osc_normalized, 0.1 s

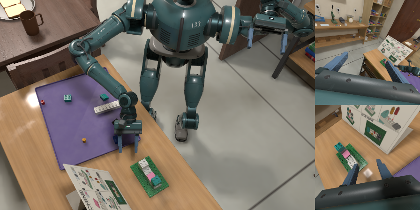R 627 -151 96, 68 11 -72, 15 -99 -1, 52. L 327 312 466, 93 -5 -36, -4 -100 2, 110. Base. Camera 1192 -32 1264, -57 -2 -82, -12 99 6

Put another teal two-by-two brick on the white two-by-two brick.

[-0.083, -0.102, -0.003, 0.002, -0.002, -0.099, 0.05, 0.000, 0.000, 0.000, 0.000, 0.000, 0.000, -1.00, 0.000, 0.000, 0.000]
